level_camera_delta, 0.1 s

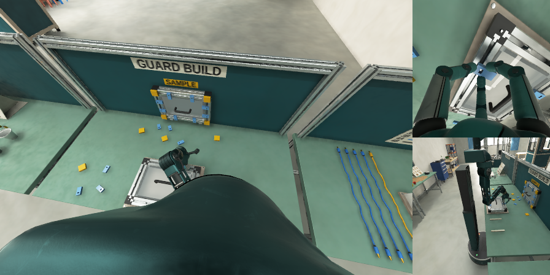R -131 751 281, 1 100 0, -20 0 -98, 22, tips 0 -19 151, 17 10 152, -17 10 152. Base. Camera 842, 0 85 53, 100 0 0

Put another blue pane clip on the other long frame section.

R489509500500497502485t500507497i486494493m514494493 B500500500
